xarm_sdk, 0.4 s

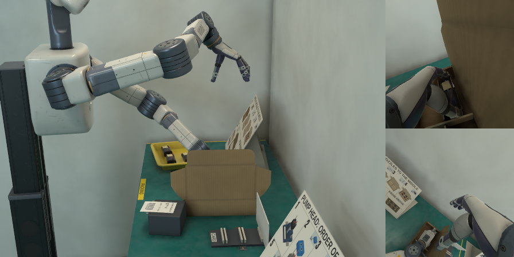R 625 23 472, 0 0 -100, 100 0 0, 96, tips 15 -12 123, 21 106 124, 4 106 125, -13 107 122, -28 104 102. L 625 -99 42, 6 -42 -90, -98 13 -13, 86, tips 15 4 125, 23 -96 126, 6 -97 125, -10 -43 56, -22 -42 51. Base. Camera 267 -1666 846, 12 94 -31, 99 -14 -2
right.set_servo_cartesian([624.6, 23.0, 471.9, 179.9, 0.0, 89.9])
right.set_gripper_position(850)
right.move_thumb(15.0, -12.0, 123.1)
right.move_index(21.1, 105.6, 124.2)
right.move_middle(4.0, 106.3, 125.3)
right.move_ring(-12.5, 106.7, 121.6)
right.move_little(-28.1, 104.4, 102.2)
left.set_servo_cartesian([625.1, -98.9, 42.5, -172.0, -24.1, -100.6])
left.set_gripper_position(761)
left.move_thumb(14.6, 4.4, 124.6)
left.move_index(23.1, -96.4, 125.8)
left.move_middle(6.2, -96.7, 125.2)
left.move_ring(-10.2, -42.8, 56.1)
left.move_little(-22.0, -42.0, 50.7)
base.move(0.0, 0.0, 0.0)

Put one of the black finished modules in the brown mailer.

right.move_thumb(14.9, -12.0, 123.1)
left.set_servo_cartesian([625.1, -98.4, 37.1, -176.6, -24.1, -98.7])
left.set_gripper_position(631)
left.move_thumb(15.1, -11.1, 126.6)
left.move_index(22.6, -88.6, 126.9)
left.move_middle(6.2, -87.6, 125.1)
left.move_ring(-10.5, -42.3, 55.7)
left.move_little(-21.6, -42.1, 50.5)
base.move(0.0, 0.1, 0.0)
